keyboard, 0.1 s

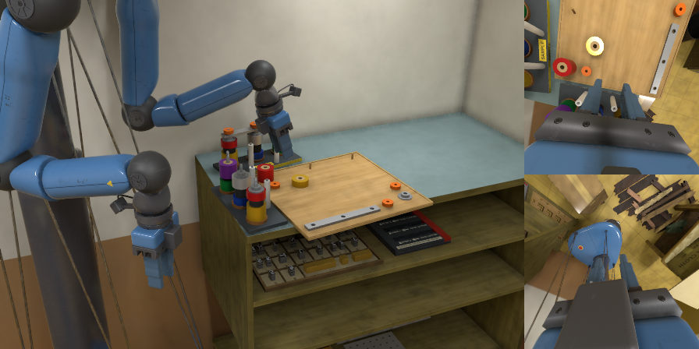R -202 684 915, 0 100 0, -35 0 -94, 30. L 49 648 1408, 26 96 13, 47 0 -88, 35. Base. Camera 808, -1 46 89, 100 1 0

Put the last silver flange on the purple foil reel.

L> d23 r1 w6 l1
